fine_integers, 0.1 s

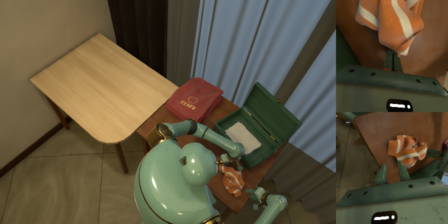R 444 -128 58, -16 57 -80, -20 78 59, 31. L 430 91 33, -9 3 -100, -96 25 10, 2. Base. Camera -196 -292 1615, 26 47 -84, 89 -46 2
44447,-12760,5849,3743,-28825,-9481,3141,42990,9082,3294,18927,-24350,-1199,220,0,0,0

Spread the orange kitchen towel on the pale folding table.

44439,-12771,5841,3742,-28828,-9476,3141,42014,9399,5753,19848,-23974,-793,0,22,-1,-1
